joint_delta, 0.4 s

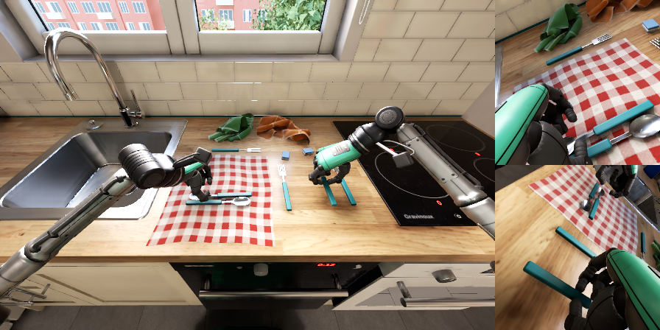R joints 43 46 -29 92 88 -91 -62, 475 -220 178, 0 -3 -100, 0 100 -3, 3, tips 18 33 106, 19 58 108, 7 45 62, -10 43 56, -22 42 51. L joints 28 44 -33 127 37 -78 57, 448 106 182, -4 -32 -95, -100 0 5, 14, tips 17 -26 106, 17 -67 108, 6 -44 74, -10 -40 66, -21 -39 60. Torso joints 290. Base. Head 0 39. Camera 120 0 590, 73 0 -69, 0 -100 0

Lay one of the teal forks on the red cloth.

R500500500500500500500497t501506498i501491495m500499501r500500500l501499501 L637393428348454448447499t500500500m500500500r500500500l499500500 B500500500 E501500
